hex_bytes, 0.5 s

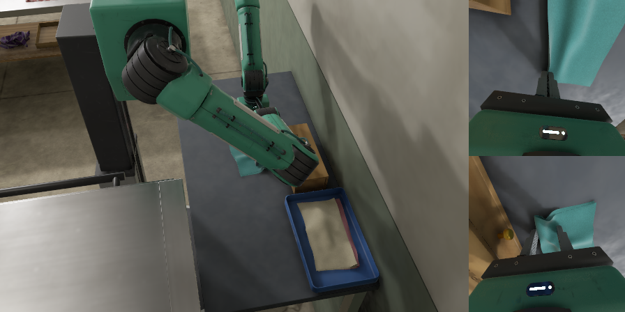R 99 1252 1073, 1 100 1, -98 1 -18, 40. L 64 1247 1256, 1 100 1, -99 1 -16, 2. Base. Camera 2126, 0 75 66, 100 0 0

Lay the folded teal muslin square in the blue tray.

8038137DA7F8802800A9A800800800800800800FEE800800800
